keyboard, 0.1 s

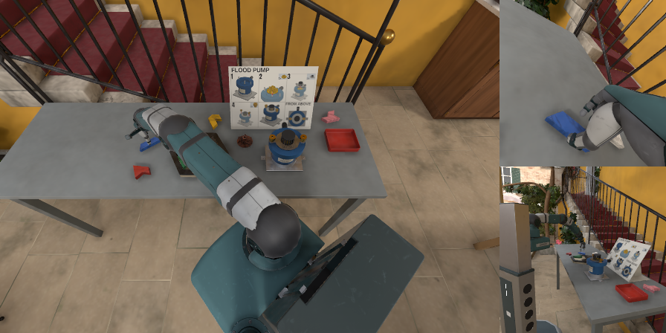R -501 801 674, -5 100 -5, -63 0 78, 25, tips 15 19 125, 15 75 125, 6 43 74. Base. Head -41 57. Camera 853, 0 84 54, 100 0 0

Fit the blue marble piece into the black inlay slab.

> f7 thumb 0 -2 0 index 0 2 0 middle 0 0 2
